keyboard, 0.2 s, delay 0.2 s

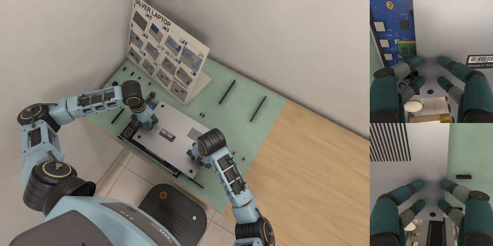R 17 855 156, -15 99 -3, 81 10 -57, 23, tips 19 -18 131, 19 22 132, -19 18 131, -19 -18 131. L -204 855 304, 3 99 -14, 84 -10 -54, 23, tips 19 18 131, 19 -21 132, -19 -18 131, -19 18 131. Base. Camera 916, -5 94 33, 100 5 0

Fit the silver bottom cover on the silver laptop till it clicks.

R> a2 w1 x15 index 0 -1 -1 L> a2 w1 x16
